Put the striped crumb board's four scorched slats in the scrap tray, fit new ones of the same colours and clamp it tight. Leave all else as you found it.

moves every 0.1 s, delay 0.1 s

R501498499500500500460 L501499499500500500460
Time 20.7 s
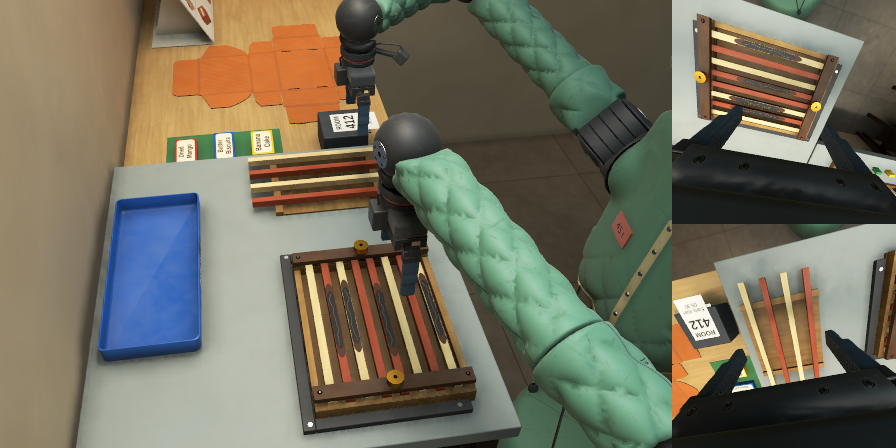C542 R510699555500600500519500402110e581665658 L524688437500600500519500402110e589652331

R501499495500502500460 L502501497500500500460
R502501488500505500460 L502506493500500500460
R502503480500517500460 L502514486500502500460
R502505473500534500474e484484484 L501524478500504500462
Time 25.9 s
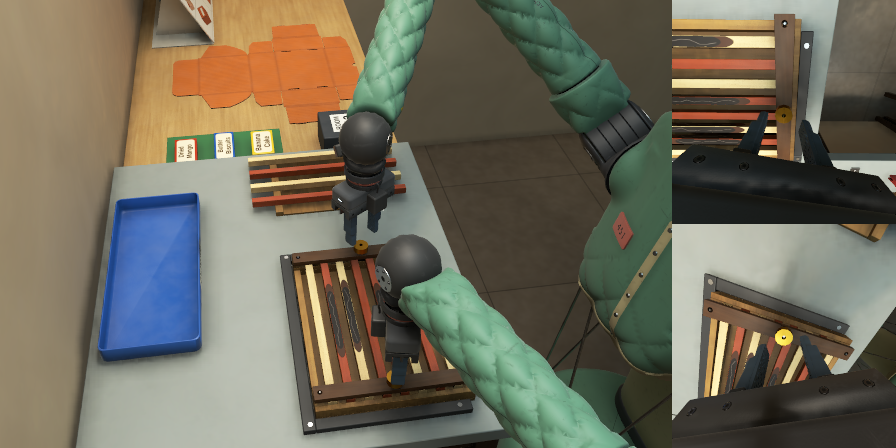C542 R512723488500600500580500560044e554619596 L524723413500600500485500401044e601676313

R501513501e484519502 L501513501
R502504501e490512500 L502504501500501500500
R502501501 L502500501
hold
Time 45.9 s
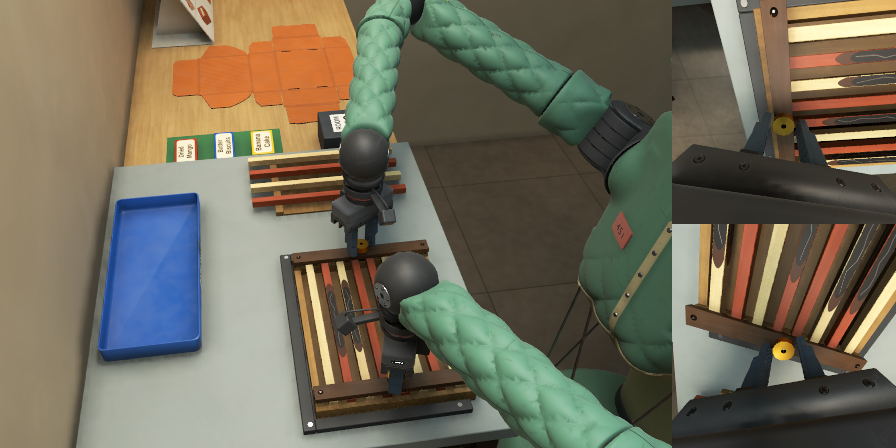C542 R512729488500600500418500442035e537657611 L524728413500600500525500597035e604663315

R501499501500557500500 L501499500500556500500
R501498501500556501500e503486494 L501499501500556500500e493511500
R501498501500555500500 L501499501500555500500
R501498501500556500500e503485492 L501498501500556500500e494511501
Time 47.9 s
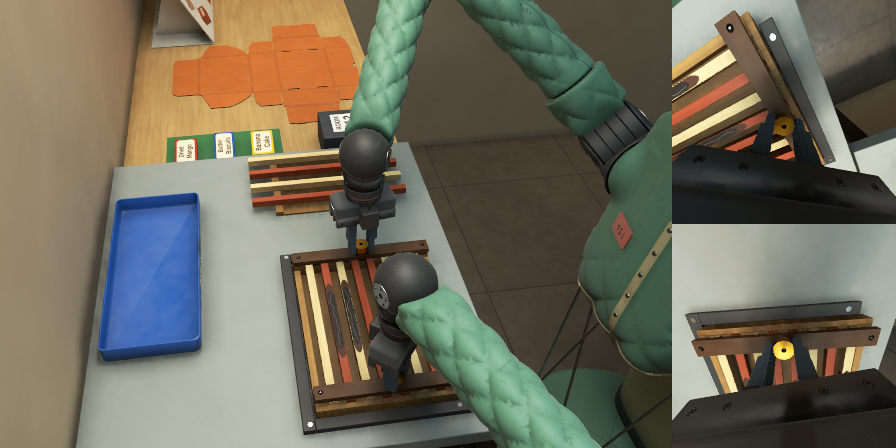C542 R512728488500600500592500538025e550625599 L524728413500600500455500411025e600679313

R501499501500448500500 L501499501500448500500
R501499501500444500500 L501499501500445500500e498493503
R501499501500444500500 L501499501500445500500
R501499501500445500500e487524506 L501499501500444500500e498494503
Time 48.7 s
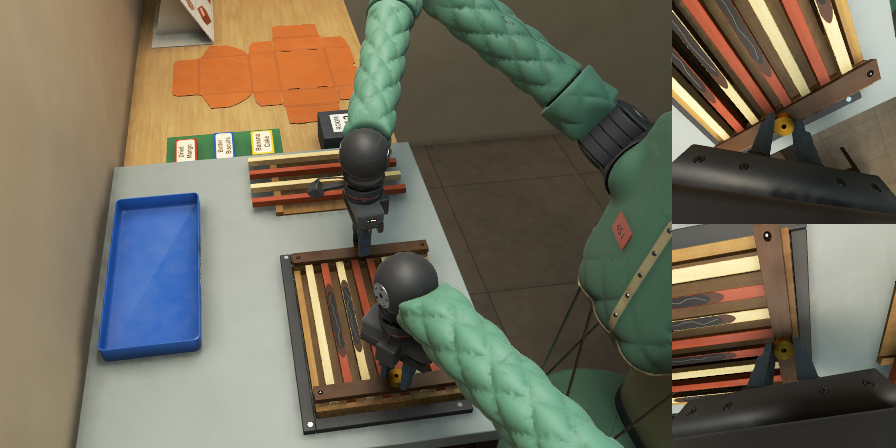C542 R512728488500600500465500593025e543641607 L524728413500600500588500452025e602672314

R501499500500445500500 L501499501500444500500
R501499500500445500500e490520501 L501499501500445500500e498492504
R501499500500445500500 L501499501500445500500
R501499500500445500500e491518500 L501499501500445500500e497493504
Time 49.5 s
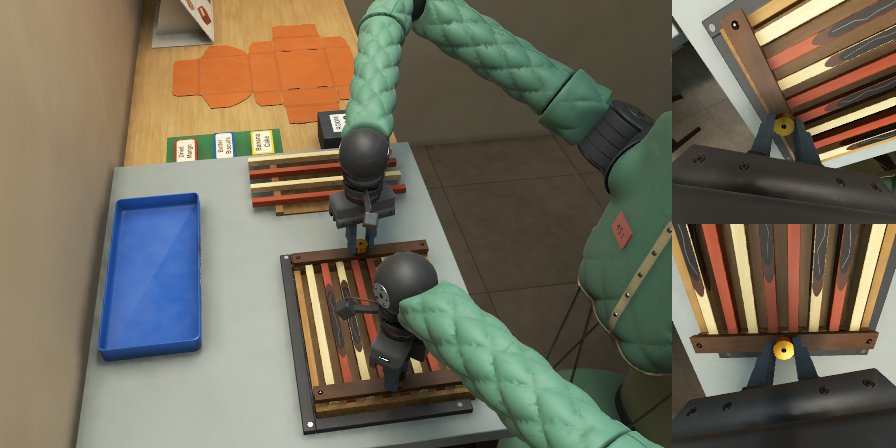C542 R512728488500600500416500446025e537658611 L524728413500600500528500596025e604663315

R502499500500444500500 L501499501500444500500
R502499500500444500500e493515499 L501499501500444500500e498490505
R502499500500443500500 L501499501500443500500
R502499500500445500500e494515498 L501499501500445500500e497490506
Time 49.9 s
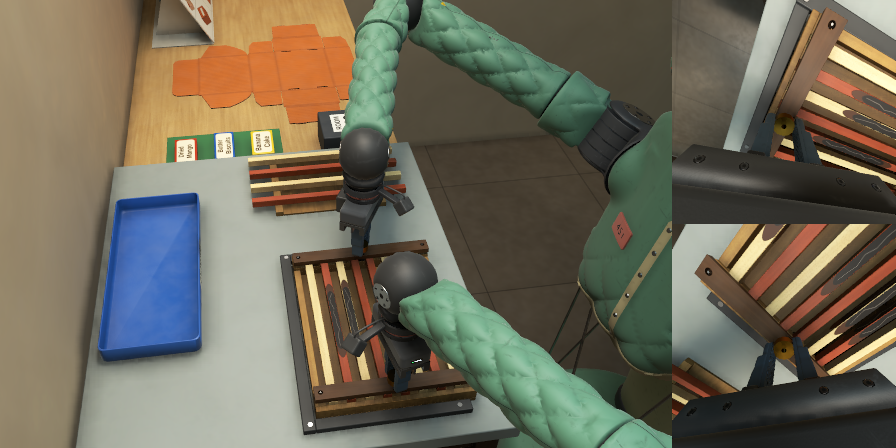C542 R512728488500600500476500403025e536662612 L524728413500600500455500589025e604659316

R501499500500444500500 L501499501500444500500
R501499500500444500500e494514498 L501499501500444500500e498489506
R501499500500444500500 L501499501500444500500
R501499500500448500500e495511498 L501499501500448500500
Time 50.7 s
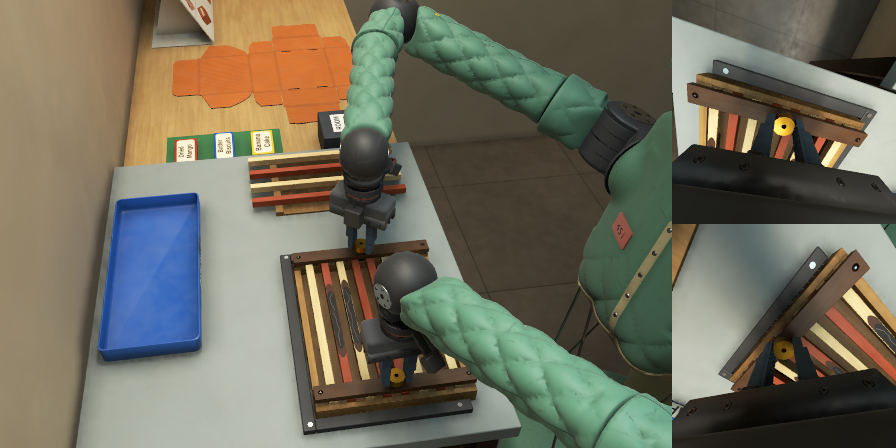C542 R512728488500600500589500454025e534670612 L524728413500600500403500476025e606650319

hold
R501499501500500500510 L501499501500501500510
hold
hold
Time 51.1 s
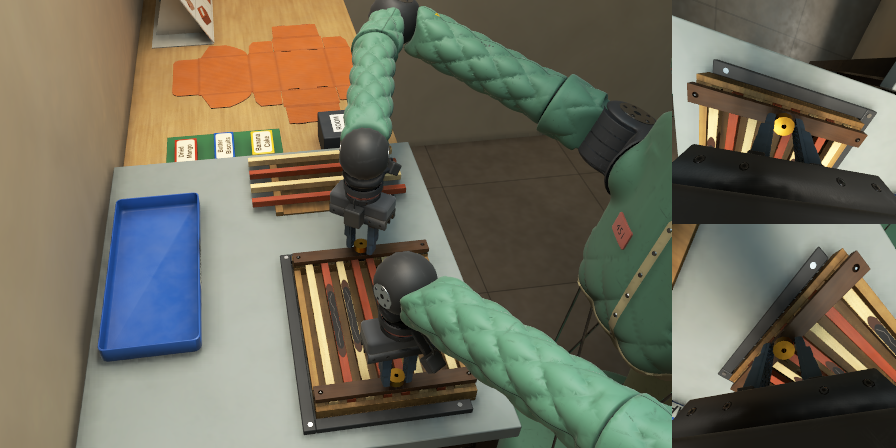C542 R512728488500600500589500454035e534670612 L524728413500600500403500476025e606650319

hold
R501499500500504500500 L501498501500504500500
R501498500500524500500 L501498500500524500500e494506500
R501498500500545500500 L501498500500544500500
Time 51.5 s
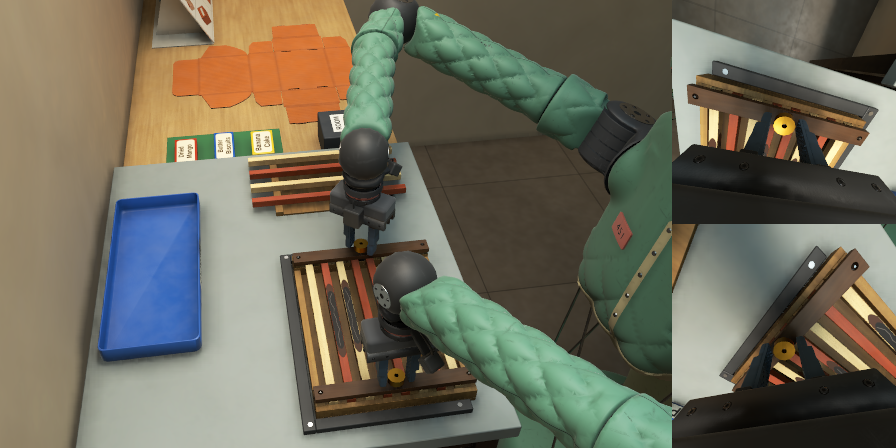C542 R512728488500600500581500441035e534669612 L524728413500600500400500492035e606651319

R501498500500554500500e500493496 L501499500500553500500
R501499500500555500500 L500499500500555501500e493515498
R501498500500555500500 L500498500500556501500
R501499501500555500500e501490496 L502498501500555500500e493514498
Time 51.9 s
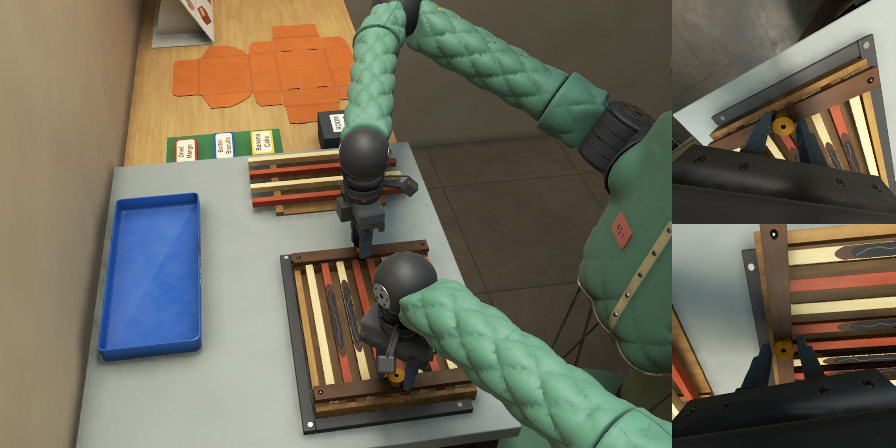C542 R512728488500600500521500402035e535665612 L524728413500600500420500560035e605655318

R501499501500555500500 L501499501500555500500
R501499501500556500500e502489495 L501499501500557500500e493513499
R501499500500555500500 L501499500500556500500
R501498500500556500500e502488495 L501498501500556500500e493513499
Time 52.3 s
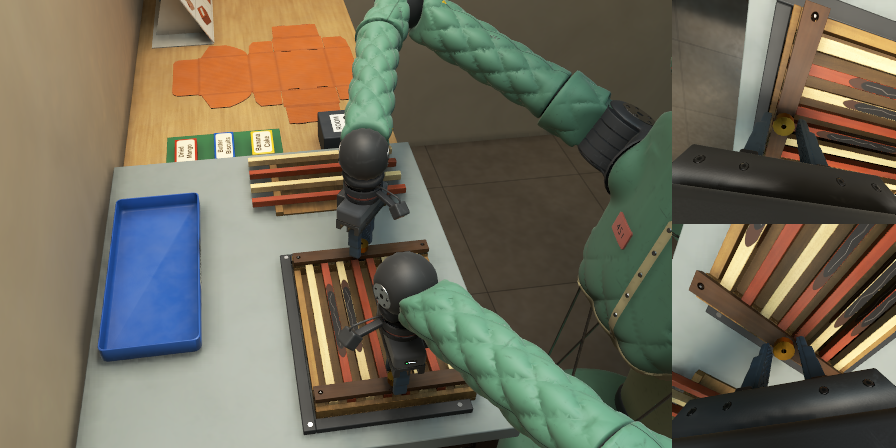C542 R512728488500600500442500419035e536660611 L524728413500600500491500600035e604661316

R501498501500556500500 L501499501500556500500
R501498501500555501500e502488495 L501499501500555500500e494511500
R501499501500557501500 L501499500500556500500
R501498500500555500500e502487493 L501498500500554500500e494511500
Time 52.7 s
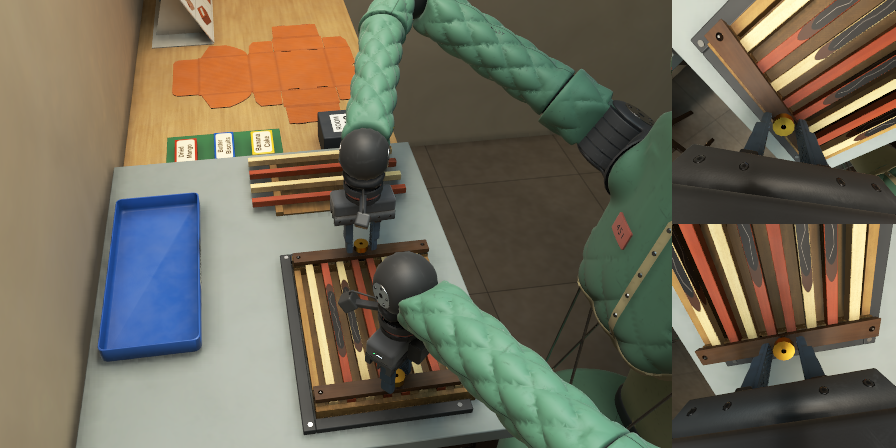C542 R512728488500600500400500490035e538654610 L524728413500600500569500572035e603665315

R501499500500555500500 L501499500500556500500
R501499501500556500500e502486492 L500498501500557501500e494511500
R501499501500556500500 L501499501500556500500
R501498501500555500500e503485491 L501498501500555500500e494510501
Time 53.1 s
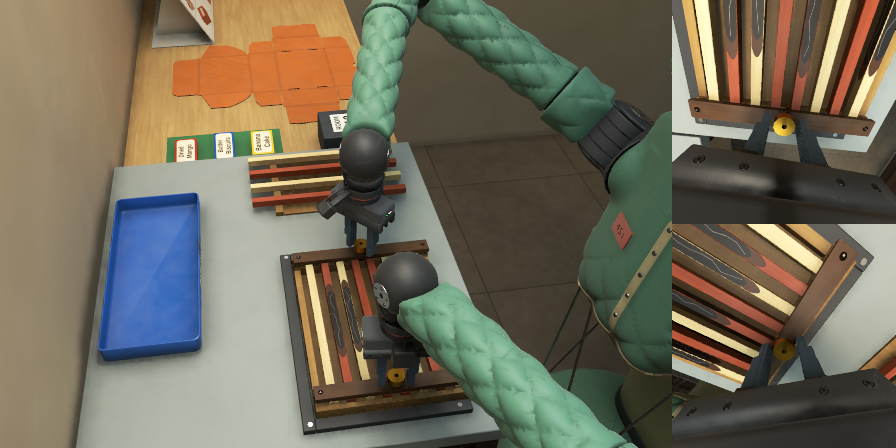C542 R512728488500600500427500568035e541647608 L524728413500600500600500496035e602670314

R501499500500556500500 L501500501500556500500
R501498500500555501500e504483489 L501498501500554500500e494510501
R501498501500555501500 L501499500500554500500
R501498501500555500500e505482488 L501498501500556500500e494510501
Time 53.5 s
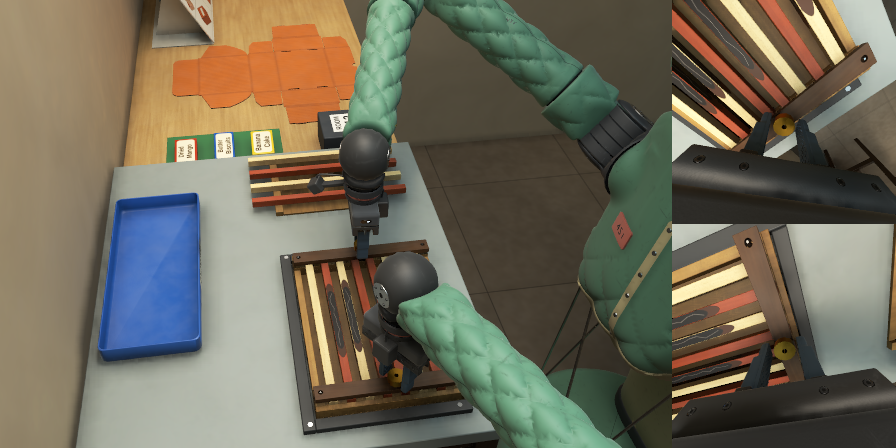C542 R512728488500600500503500600035e544639606 L524728413500600500563500423035e601674313

R500499501500555500500 L501499501500555500500
R500499500500555500500e506480485 L500499501500555500500e494509501
R501499501500556500500 L500499500500556500500
R502498501500553500480 L501498501499553501480e495508501
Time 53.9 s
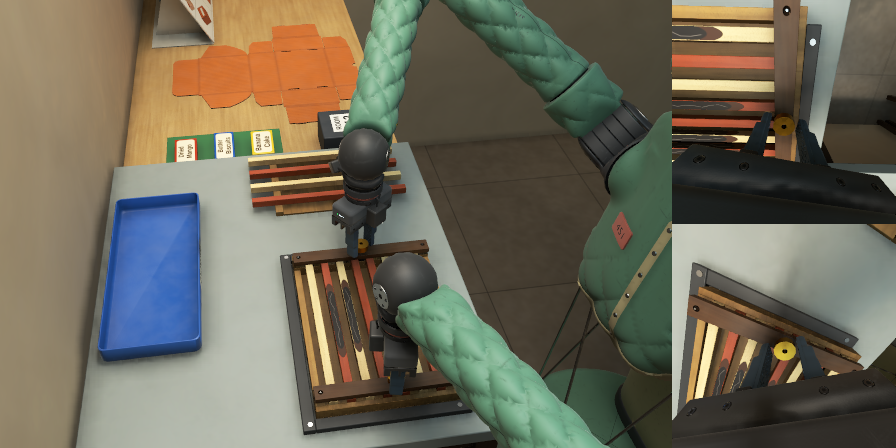C542 R512728488500600500583500555035e549626600 L524728413500600500473500404035e600678313

R501498501500531500500 L502499501500531500500
R500498501500511500500 L501498501500511500500
R500499501
R500499501500496500500 L501498501500496500500
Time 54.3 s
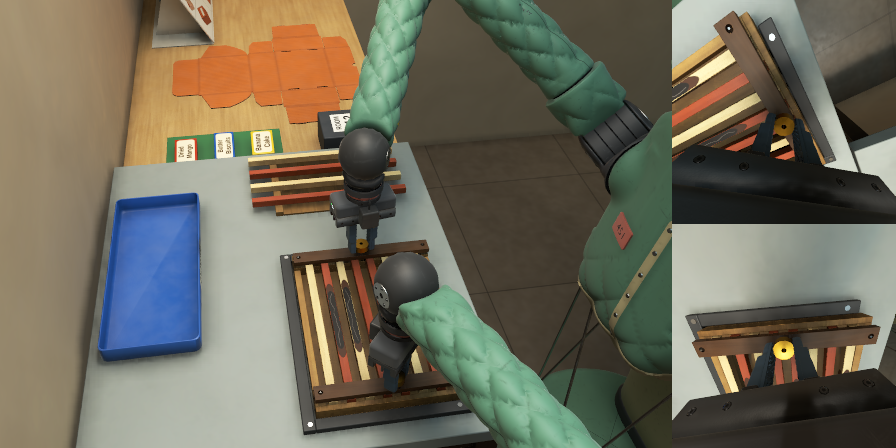C542 R512728488500600500596500530025e551623598 L524728413500600500447500415025e600679313

R500499501500476500500 L501498501500476500500
R501499501500455500500e486523508 L501498501500455500500e497495503
R501499501500445500500 L501498501500445500500
R501499501500444500500e485527508 L501498501500445500500e498493503
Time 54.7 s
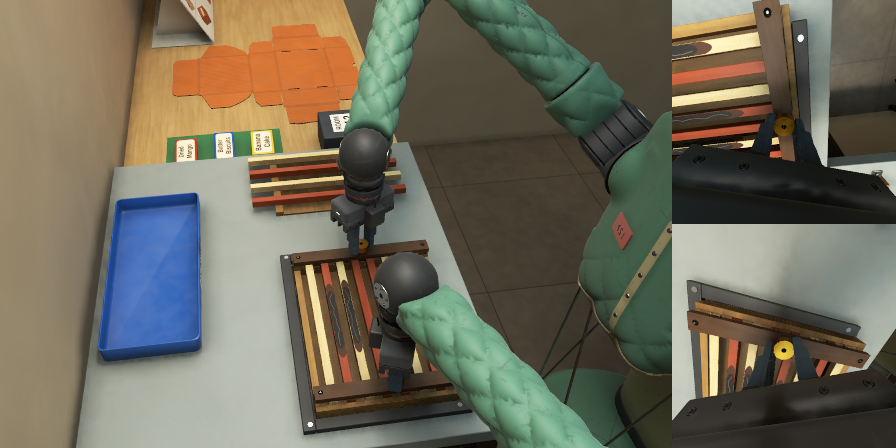C542 R512728488500600500565500576025e548630602 L524728413500600500501500400025e601677313

R501499501500444500500 L501498501500445500500
R501499501500444500500e487525506 L501498501500445500500e497493503
R500499500500445500500 L501498501500445500500
R500499500500445500500e488522504 L501498501500445500500e498493503
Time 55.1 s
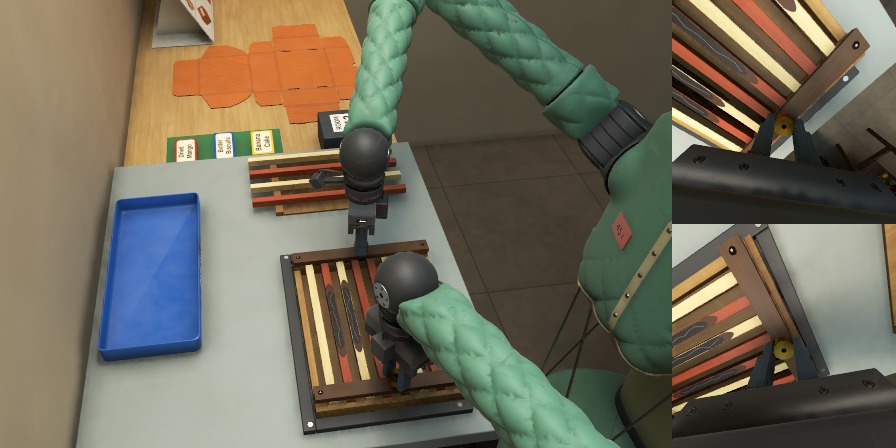C542 R512728488500600500496500600025e545637605 L524728413500600500568500427025e601674313

R501499500500445500500 L501498501500445500500
R501499500500445500500e489521502 L501498501500445500500e498493503
R501499500500445500500 L501498501500445500500
R501499500500445500500e490519501 L501498501500445500500e498492504
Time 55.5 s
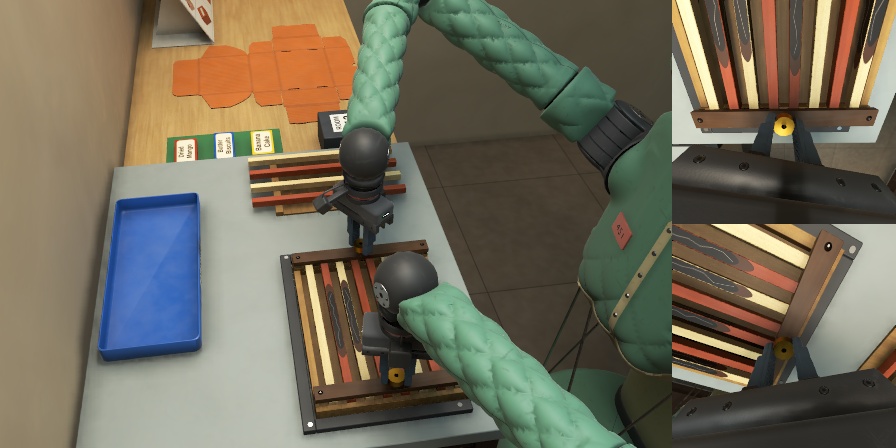C542 R512728488500600500423500564025e541646608 L524728413500600500600500502025e602670314

R501499500500444500500 L501498501501444500500
R501499500500444500500e491518500 L501498501500444500500e498492504
R501498500500445500500 L501498501500445500500
R501498500500444500500e492517500 L501498501500444500500e498491504
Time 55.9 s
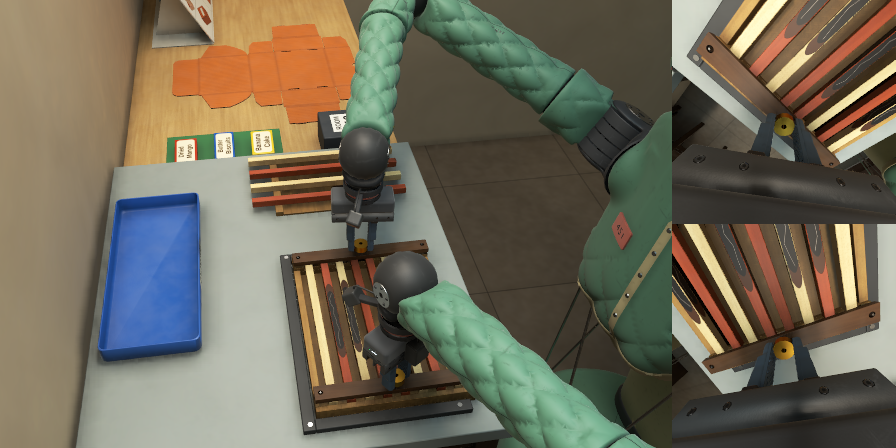C542 R512728488500600500401500485025e539653610 L524728413500600500565500576025e603666315

R501498500500443500500 L501498501500443500500
R502498500500444500500e492516499 L501498501500444500500e498490505
R502499500500444500500 L501498501500444500500
R501499500500444500500e493515499 L501498501500444501500
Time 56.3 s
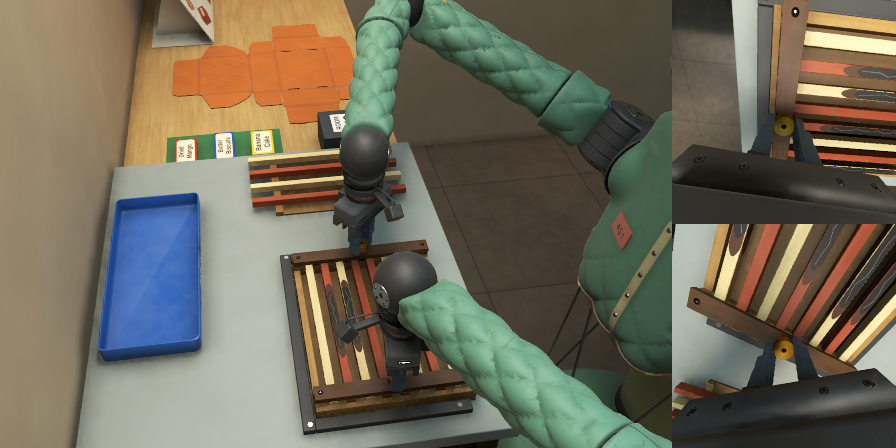C542 R512728488500600500446500416025e537659611 L524728413500600500486500599025e604661316

R501499500500445500500 L501498501500446501500
R502498501500445500500e494514498 L501497501500446500500e498489506
R502499501500445500500 L501498501500445500500
R501498500500445500500e494514497 L501498501500444500500e498488507
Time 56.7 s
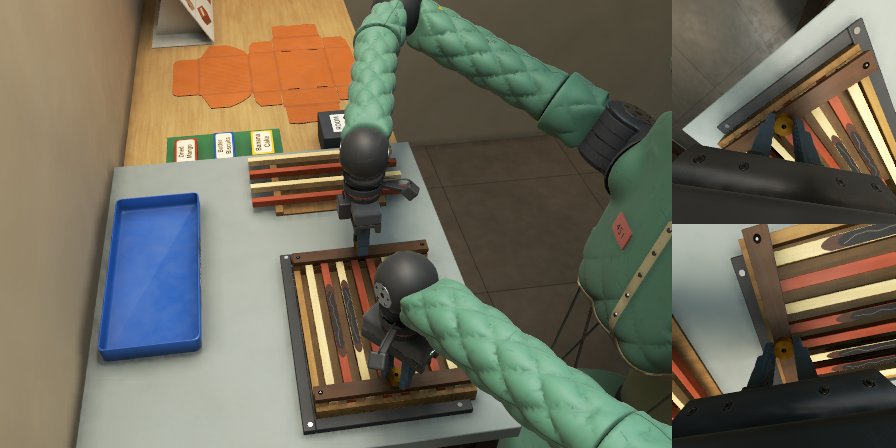C542 R512728488500600500538500407025e535666612 L524728413500600500411500546025e605655318

R501499501500445500500 L501498501500445500500
R501498501500448500500e495512497 L501497501500448500500e497489507
R501497501500469500500 L501497501501469500500
R501496500 L501495501500490500500
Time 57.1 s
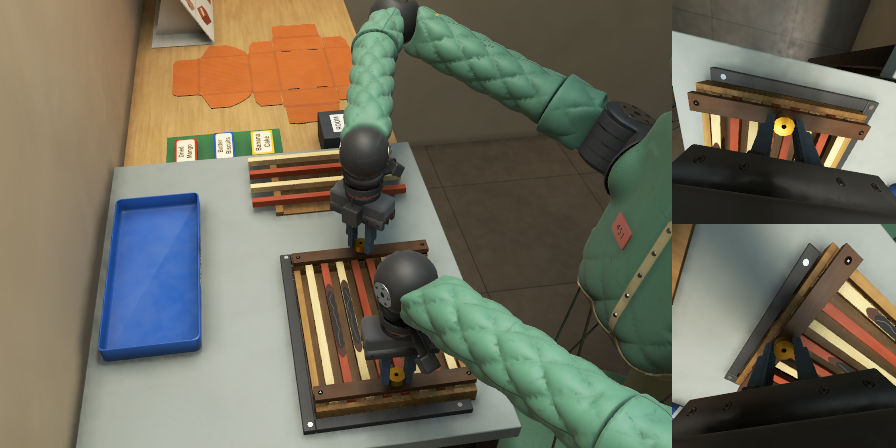C542 R512728488500600500587500450025e534670613 L524727413500600500402500481025e606651319

R501497500500498500500 L501496500500498500500
hold
hold
hold
hold
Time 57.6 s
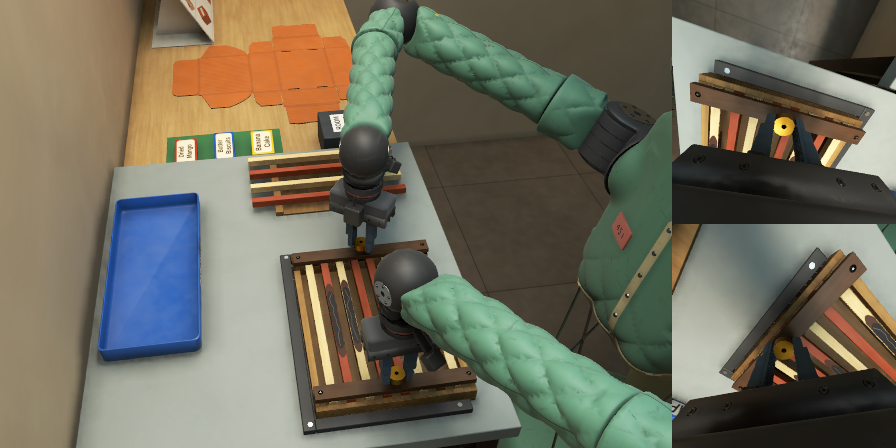C542 R512727488500600500589500454025e534670612 L524727413500600500403500477025e607650319

hold
R502498500
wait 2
R501491501 L501493501
R498485502500501500500 L498487501500501500500
R482483506500508500500 L486484503500506500500
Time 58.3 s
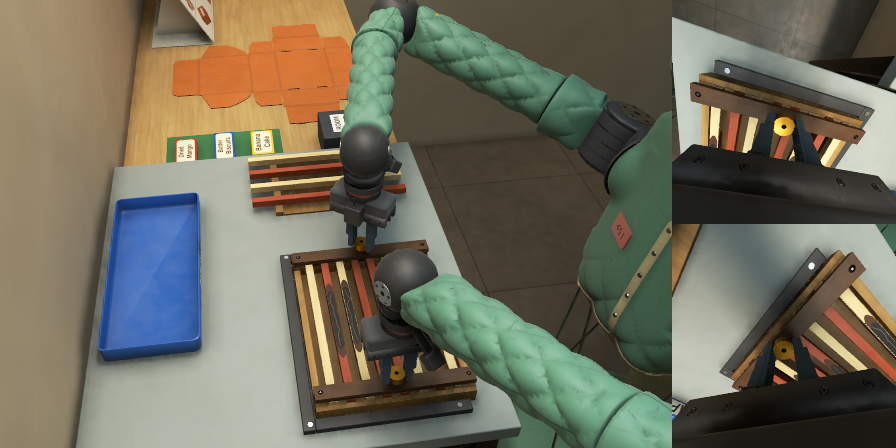C542 R512725488500600500589500454025e534669613 L524725413500600500403500477025e607649320

R464485512500516500500e500498499 L471485506500512500500
R449491517500523500500e499499498 L455490509500520500500
R440496520500529500500e497502496 L445495510500529500500
R439499520500532501500e496502494 L442499510499532501500
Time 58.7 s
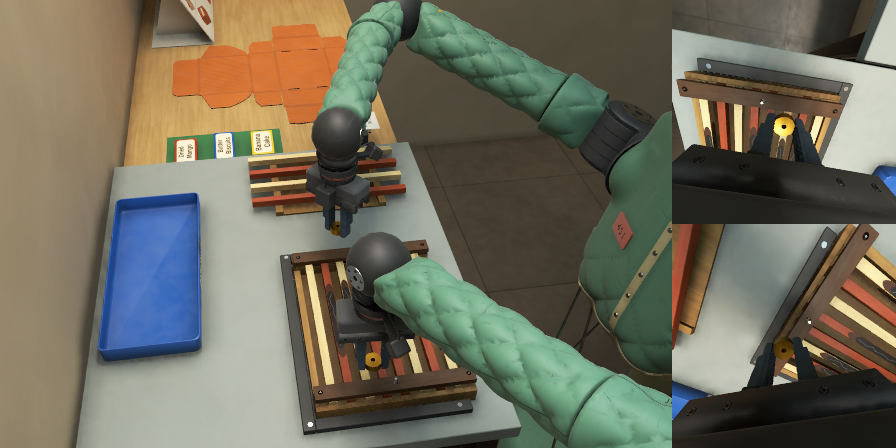C542 R497720492501600500576500435025e535668613 L512720415500600500400500496025e599649325

R439499519500533501500e494503491 L441498510500533501500
R444509518500532501500e491508489 L443498510500532501500
R450522516500530501500e489513488 L444502510500533501500
R468534510500521501500e488518488 L449515509500532501500
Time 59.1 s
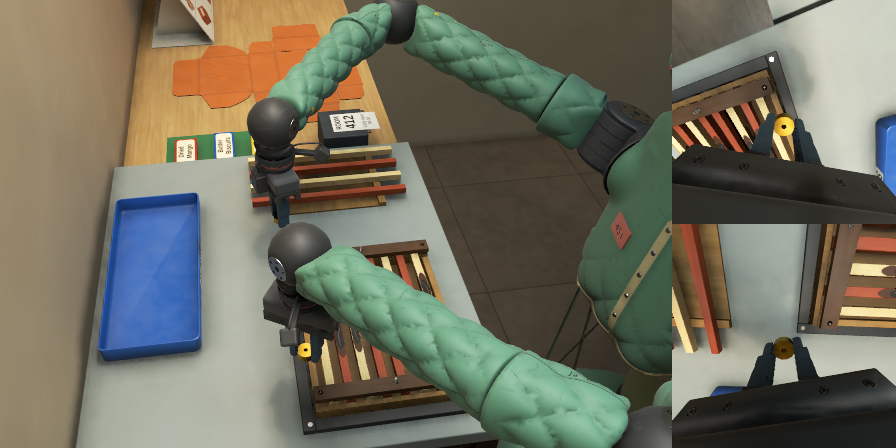C542 R468724502501600499531499405025e532670610 L483720420501600500413501549025e577655340

R486540503500511501500e490521492 L458528507500529501500
R497533500e492518494 L475536504500519502500
R501518499e494512495 L492534501500507502500
R503505499 L501525498500502501500
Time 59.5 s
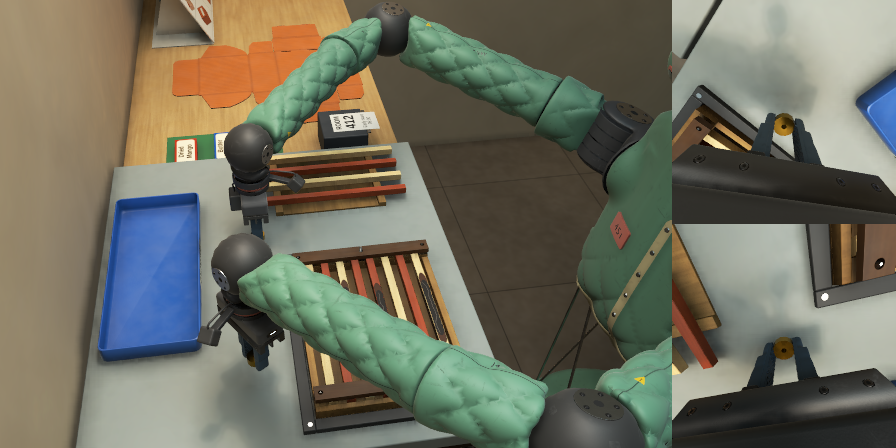C542 R461739504500600499517499401025e531675610 L467734423500600500435500576025e568664346

R503500499 L502514498
L501507499
hold
hold
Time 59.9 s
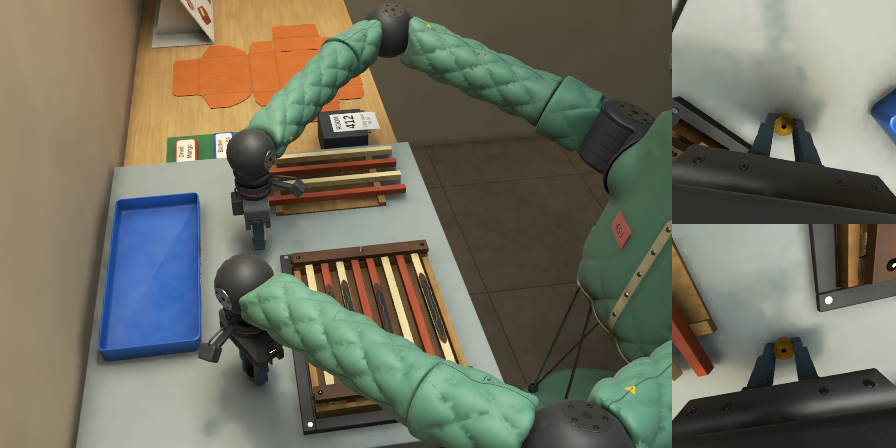C542 R461740504500600499517499401025e531676610 L467740423500600500436500577025e567666346

hold
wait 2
L501498498
hold
hold
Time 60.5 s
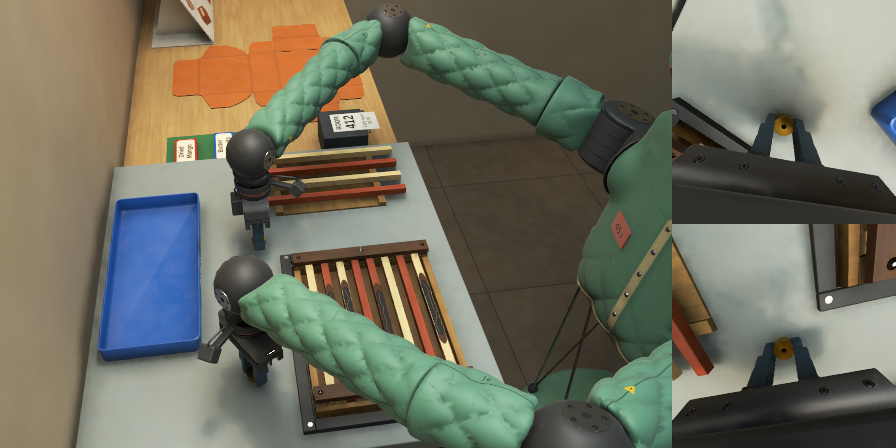C542 R461740504500600499517499401025e531676610 L467740423500600500436500577025e567666346

L501499499
hold
hold
R501499499500500500515 L501498499500500500515
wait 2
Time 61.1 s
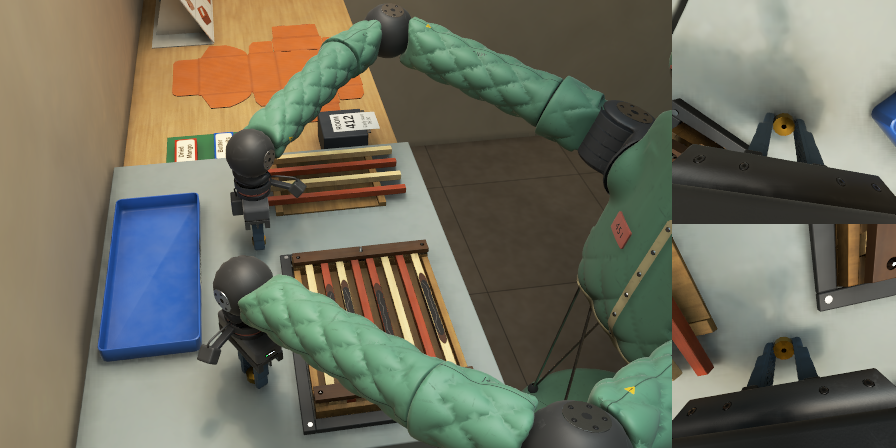C542 R461740504500600500517499401038e531676610 L467740422500600500436500577040e567666346

hold
R501494499 L502495500
R501488500 L502488500
R503477499 L504475499500501500500
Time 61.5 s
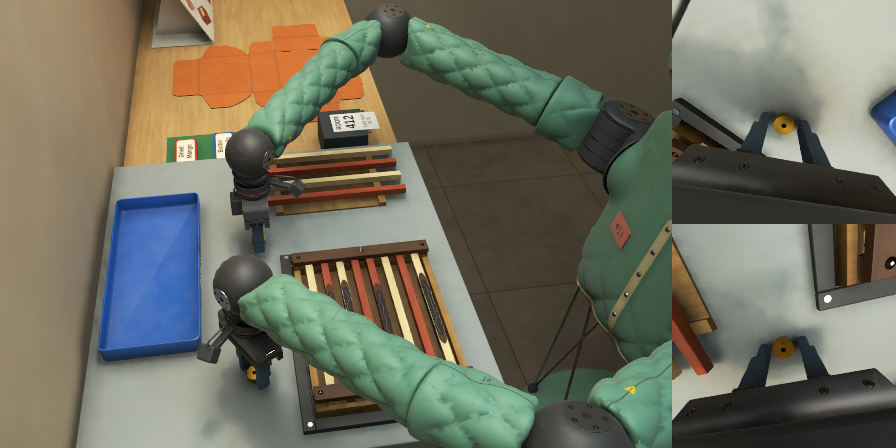C542 R461738504500600499517499401040e531675610 L467738423500600500436500577040e567665346

R506463498 L508461498500504500500
R517458495e502484495 L521458496500508500500e512485494
R535463489 L541465493500513500500
R549474484 L556479490500516500500
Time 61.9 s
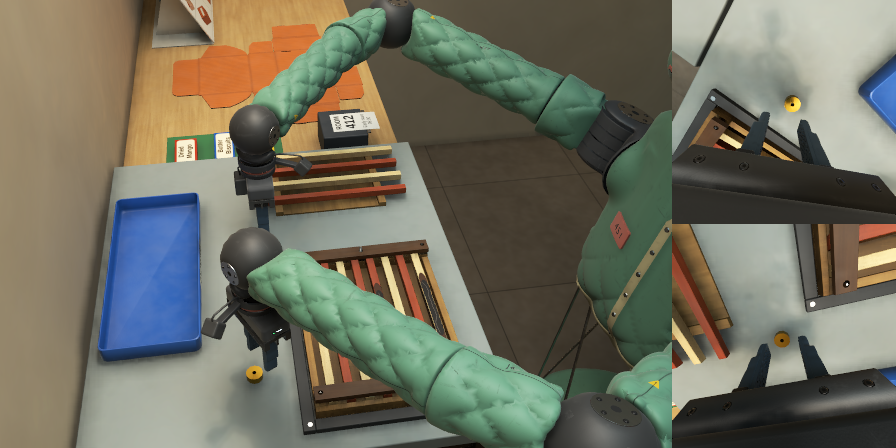C542 R466725502500600499517499401040e532670611 L474724421500600499443500582040e572659344

R555488482 L561492489500516500500
R556497482e501495500 L562499489500517500500e532505469
R558500482e501494498 L564500490500517499500e533506469
R556500483e499495496 L562499491501516499500e532508472
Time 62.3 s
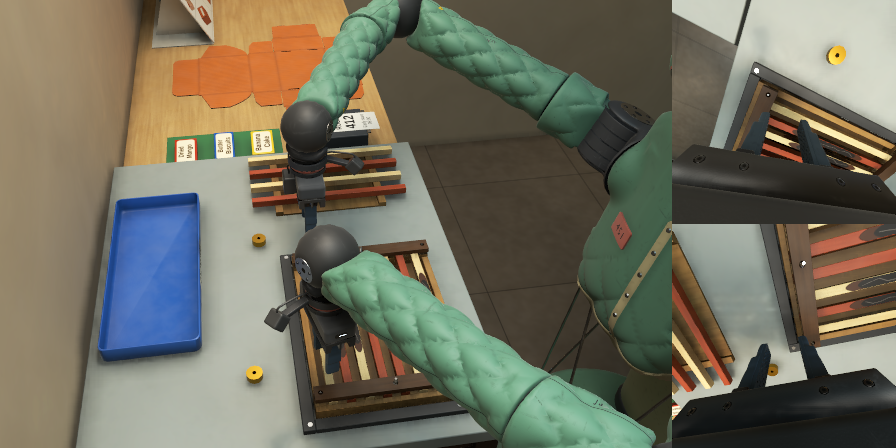C542 R493720494500600500517500401040e536664613 L503720416499600499468500595040e592658325

R551501485e498497495 L558500491501514499500e530509475
R539501489 L544501493500510499500
R525501493 L529502496
R513501496 L515502498
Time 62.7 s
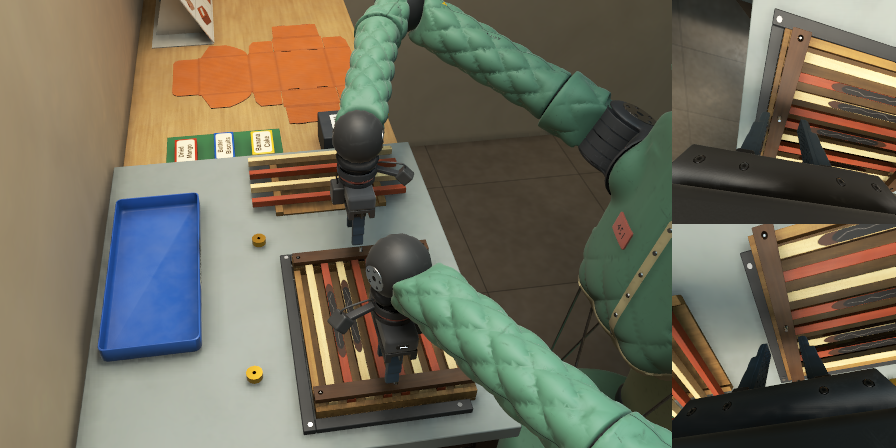C542 R511720489500600500517500401040e536662612 L523720413499600500483500598040e604660316

R505501499 L506500500
hold
hold
hold
L501499501500501500500
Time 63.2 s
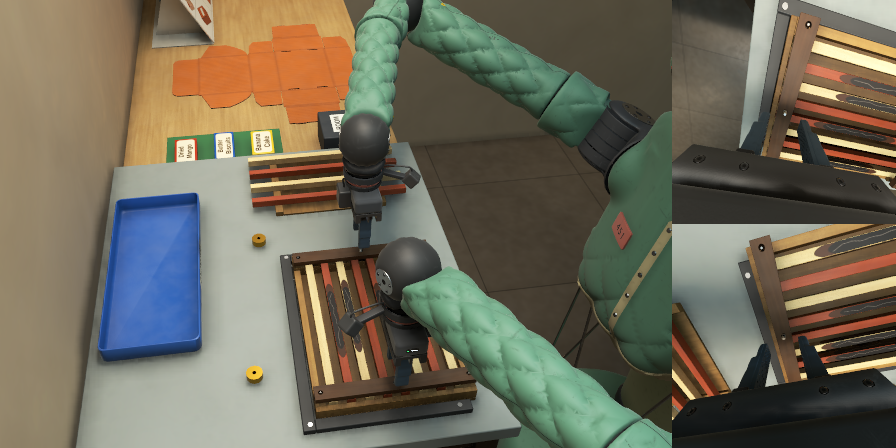C542 R512721488500600500517499401040e536662612 L525721413500600500483500598040e605660315

hold
hold
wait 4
L501498502
hold
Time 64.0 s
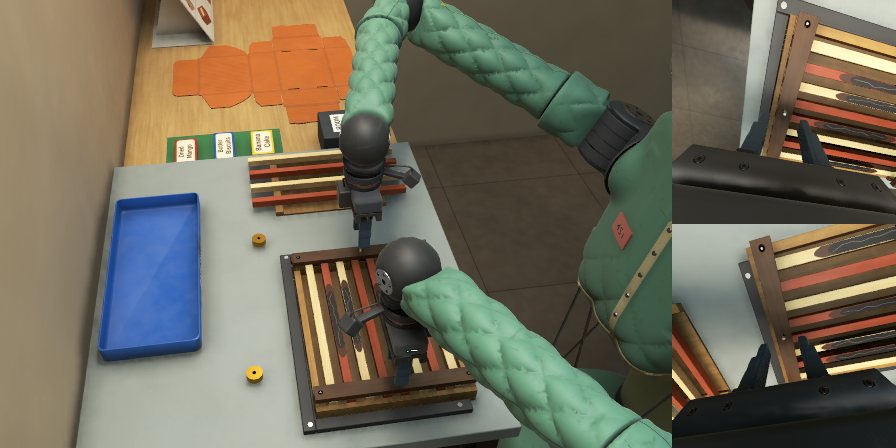C542 R512721488500600500517499401040e536662612 L525721413500600500483500599040e605661316

hold
hold
R501504500 L501504501
R501510501 L501511501
R501518501 L500518501
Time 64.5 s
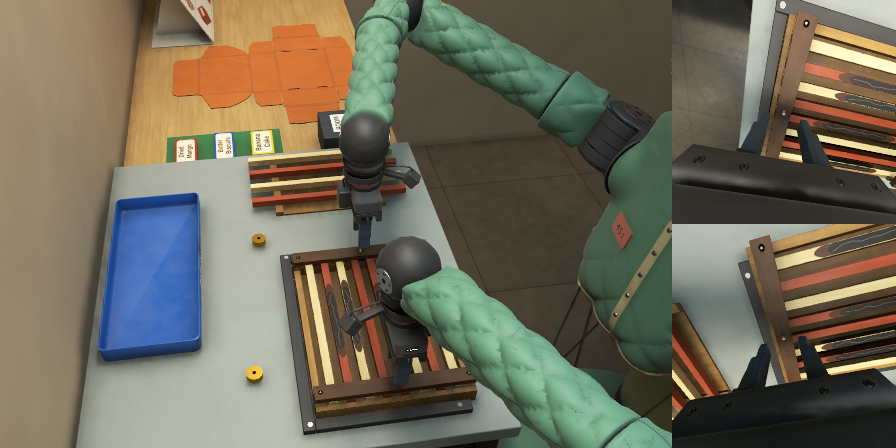C542 R512722488500600499517499401040e536663612 L525722413500600500483500599040e604661316

R501522501500501501500e495510497 L500522501e492509502
R501518501 L501518501
R501510501500500500500 L501510501
R501504501
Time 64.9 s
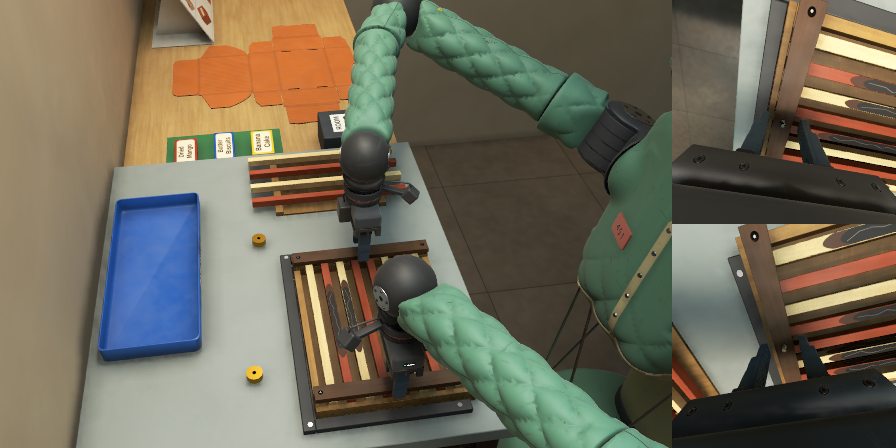C542 R512730488500600500516500401040e535666612 L524731414500600500484500599040e603664315

L501500500
hold
hold
R501498500500500500475 L501498501500500500475
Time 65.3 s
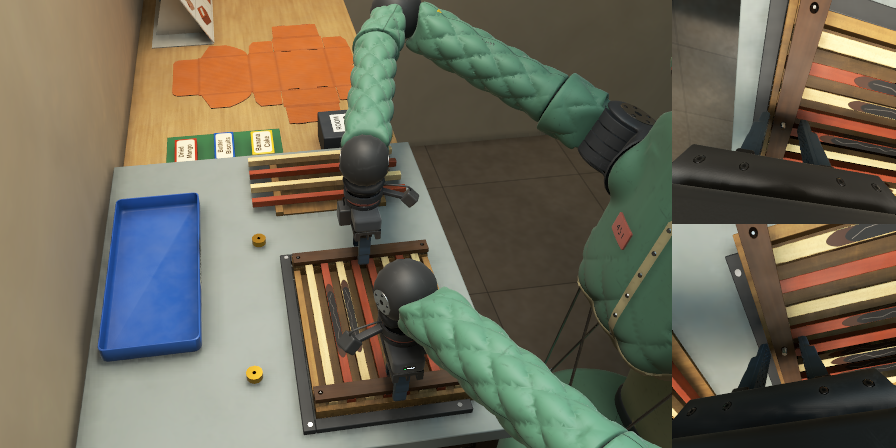C542 R512732488500600500516500401040e535667612 L524732413500600500483500599040e603664315

hold
hold
hold
hold
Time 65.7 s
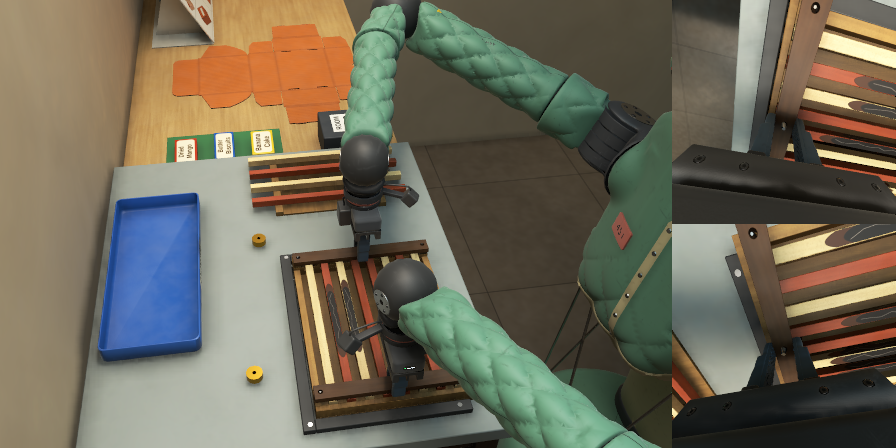C542 R512732488500600500516500401025e535667612 L524732413500600500483500599025e603664315

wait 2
R500495501 L500494501
R500490501 L500488500
R501482501 L497478500
R501475504 L490471499
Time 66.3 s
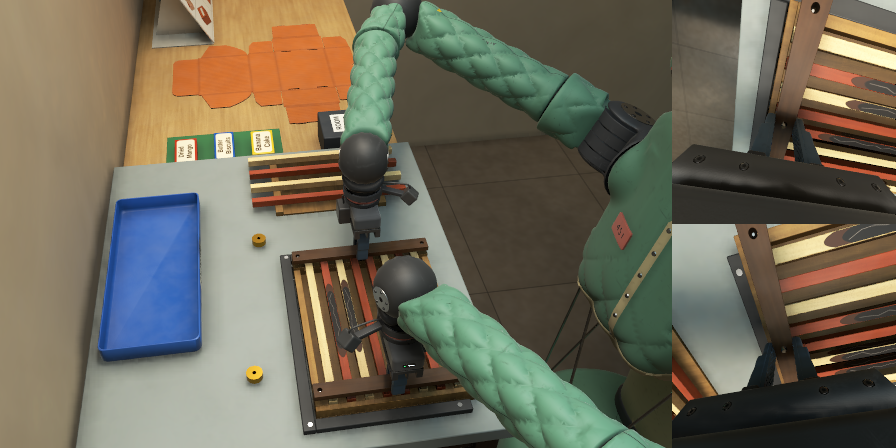C542 R512730488500600500516500401025e535666612 L524730413500600500484500599025e603664315

R497477521e510495514 L470477495e485493512
R493482539e518501529 L450487490e474496518
R491492550e522511537 L441494489e468502521
R491502553e523516538 L438498489e466505523
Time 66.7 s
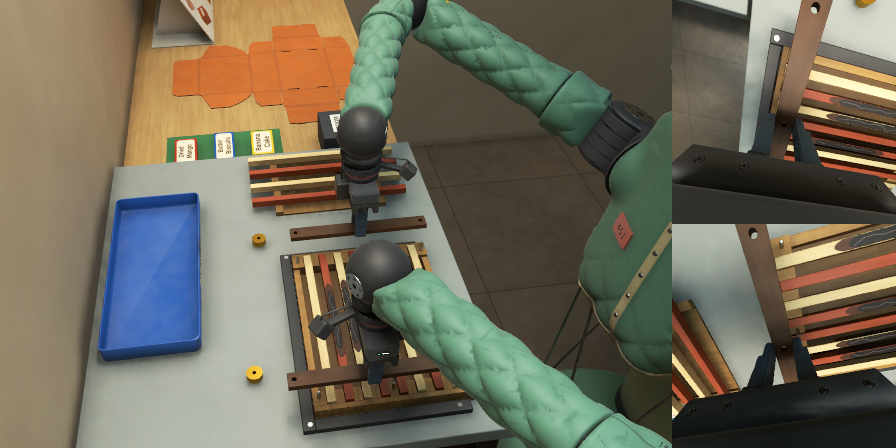C542 R510720499500600499516499401025e543665624 L508720410500600500484500599025e595660322

R493519544e517521530 L437499488e464506526
R495533528e508522518 L439499487e464506527
R498537514e500520507 L438500486e462508530
R501533503e495516500 L438499486e461509533
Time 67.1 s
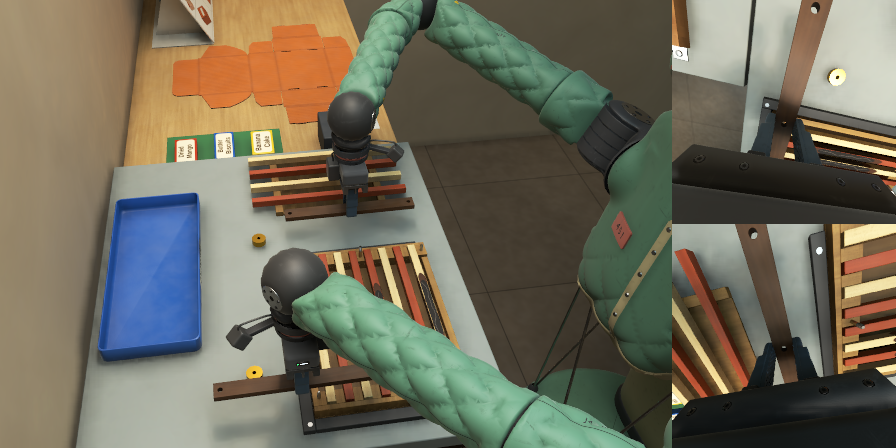C542 R506731516500600499516499401025e549674635 L480720405501600500483500599025e582662332

R501522499 L439499486e460511536
R501511499 L441501487e460513539
R502503499 L447513489e462518538
L454525490500499501500
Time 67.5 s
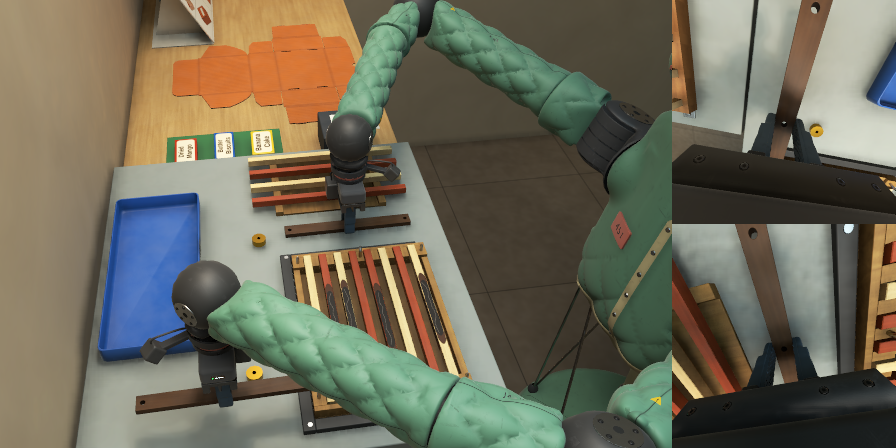C542 R506740516500600500516500401025e549676635 L453721399501600500483500599025e567666347

L473536493
L492540497
L501531498
L502518499
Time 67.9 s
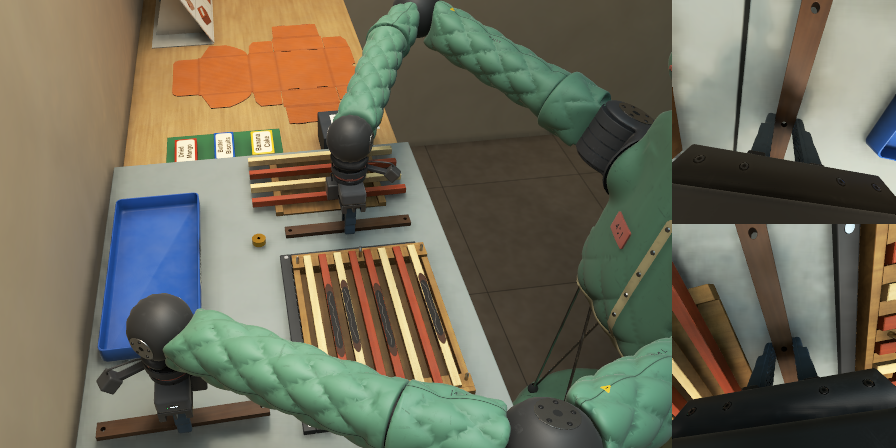C542 R506740516500600500516500401025e549676635 L443735397500600500483500598025e562673350

L501507500
hold
hold
hold
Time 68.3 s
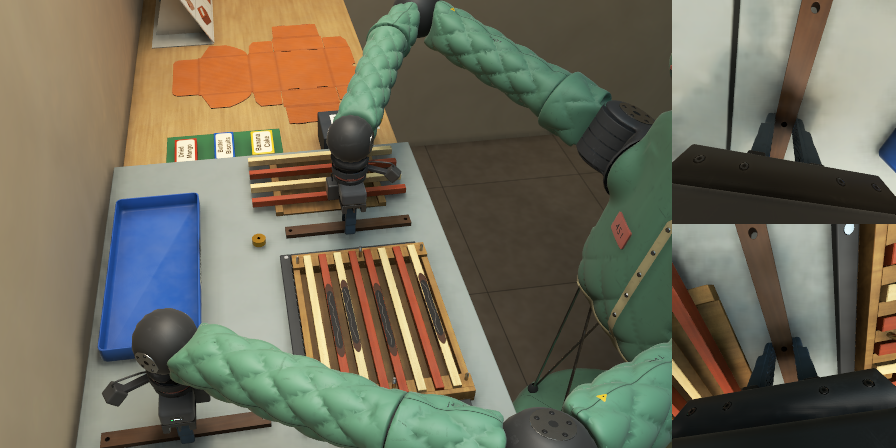C542 R506740516500600500516500401025e549676635 L443740397500600500483500598025e561675350

R501499499501500500515 L502499499500500500515
hold
R501499499500500500500
R501499500 L501499499
